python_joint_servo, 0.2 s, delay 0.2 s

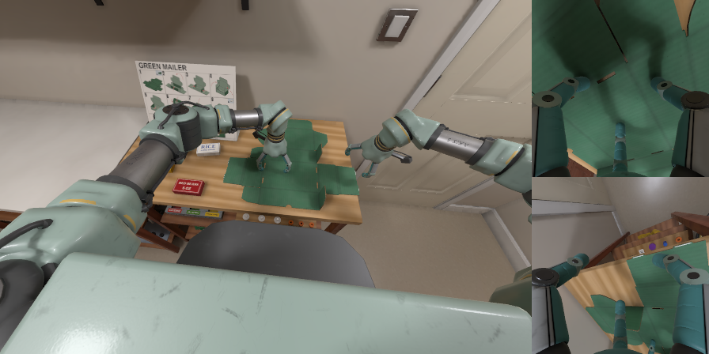R joints 77 53 -92 101 -143 83 85, 561 -318 926, 34 -7 -94, -54 81 -25, 100, tips 0 -58 147, 50 29 147, -50 29 147. L joints 77 9 -97 69 -127 92 34, 550 21 867, -1 0 -100, 100 0 -1, 96, tips 0 56 147, 49 -28 147, -49 -28 146. Torso joints 435. Base. Head 6 56. Camera 93 5 1458, 55 6 -83, 11 -99 0
right.servo_j([1.349, 0.919, -1.607, 1.766, -2.494, 1.456, 1.484])
right.gripper.move(0.100)
right.move_thumb(0.000, -0.058, 0.147)
right.move_index(0.050, 0.029, 0.147)
right.move_middle(-0.050, 0.029, 0.147)
left.servo_j([1.336, 0.161, -1.687, 1.203, -2.210, 1.609, 0.595])
left.gripper.move(0.096)
left.move_thumb(0.000, 0.056, 0.147)
left.move_index(0.049, -0.028, 0.147)
left.move_middle(-0.049, -0.028, 0.146)
torso.move(0.435)
base.move(0.000, 0.000, 0.000)
head.move(0.108, 0.986)

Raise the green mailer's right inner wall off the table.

right.servo_j([1.349, 0.917, -1.638, 1.757, -2.492, 1.422, 1.505])
right.move_thumb(0.000, -0.058, 0.146)
right.move_middle(-0.051, 0.029, 0.147)
left.servo_j([1.321, 0.164, -1.691, 1.206, -2.222, 1.591, 0.605])
left.move_thumb(0.000, 0.055, 0.146)
left.move_index(0.049, -0.026, 0.148)
left.move_middle(-0.050, -0.027, 0.147)
torso.move(0.434)
